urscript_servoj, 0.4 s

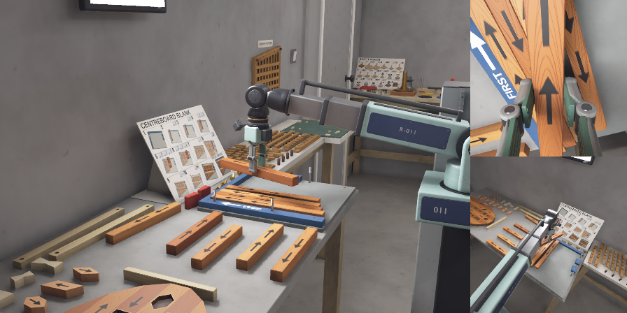R joints 84 99 87 84 1 -99 25, 113 -620 996, 1 0 -100, -94 34 -1, 29. Torso joints 634. Base. Camera 1554 -31 1440, -88 -41 -26, -42 91 0
servoj([1.4726, 1.7288, 0.087, 0.084, 0.0103, -1.7281, 0.4439])
rq_move(177)
set_torso([0.634])
set_base([0.000, 0.000, 0.0000])

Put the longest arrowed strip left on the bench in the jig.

servoj([1.6103, 1.6225, 0.068, 0.065, -0.0028, -1.6250, -0.0175])
rq_move(206)
set_base([0.000, 0.000, 0.0001])
